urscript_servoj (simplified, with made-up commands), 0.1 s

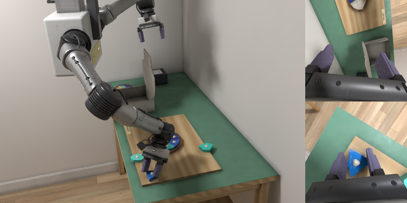R joints 67 62 -113 98 63 -85 -8, 354 -485 42, -32 -49 -81, -84 55 0, 44. L joints 116 27 -93 125 -75 71 -5, 369 10 456, 13 -24 -96, -96 20 -18, 94. Torso joints 512. Base. Camera 437 -1509 877, -5 89 -45, 100 3 -5
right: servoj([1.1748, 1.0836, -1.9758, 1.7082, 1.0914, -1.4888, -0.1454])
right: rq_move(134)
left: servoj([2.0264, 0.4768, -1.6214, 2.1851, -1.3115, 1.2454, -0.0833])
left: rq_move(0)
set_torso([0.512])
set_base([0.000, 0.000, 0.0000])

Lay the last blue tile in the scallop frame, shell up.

right: servoj([1.1898, 1.0995, -1.9699, 1.7319, 1.0943, -1.5086, -0.1482])
right: rq_move(156)
set_base([0.000, 0.000, 0.0001])
